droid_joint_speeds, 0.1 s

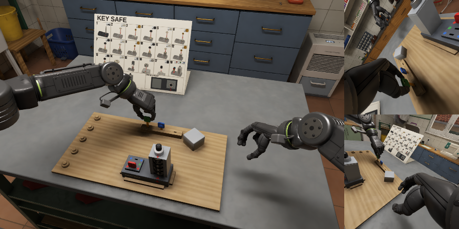R joints 114 71 -123 103 121 -40 -3, 508 -267 142, -17 37 -91, 91 42 0, 34, tips 12 16 104, 20 63 105, 5 63 105, -8 34 55, -18 33 50. L joints 86 25 -97 64 119 -52 -66, 622 53 77, 17 0 -99, 0 100 -1, 10, tips 12 -23 104, 13 -55 105, 6 -36 55, -8 -34 50, -18 -33 45. Torso joints 723. Base. Camera 82 -174 638, 70 18 -69, 24 -97 -1

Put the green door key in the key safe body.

[0.00, 0.00, 0.00, 0.00, 0.00, 0.00, 0.00, 0.58, 0.000, 0.000, 0.000, 0.000, 0.000, 0.000, 0.000, 0.000, 0.000, 0.000, 0.000, 0.000, 0.000, 0.000, 0.000, 0.10, 0.13, -0.02, 0.26, -0.05, 0.01, 0.17, 1.00, 0.000, 0.000, 0.000, 0.000, 0.000, 0.000, 0.000, 0.000, 0.000, 0.000, 0.000, 0.000, 0.000, 0.000, 0.000, 0.000, 0.000, 0.000, 0.00]
